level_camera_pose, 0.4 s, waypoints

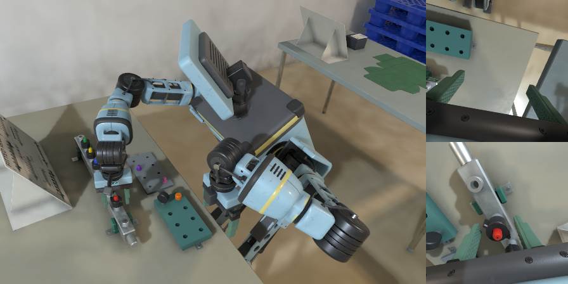R -248 896 829, 1 100 0, -96 1 -30, 58. L 73 737 646, 0 100 0, 52 -1 -85, 110. Base. Camera 994, 5 60 80, 100 -8 0
R438724457501600500404501470058 L518684411500600500552499415110 B500500500

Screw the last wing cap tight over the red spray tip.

R438724457501600500435501424030
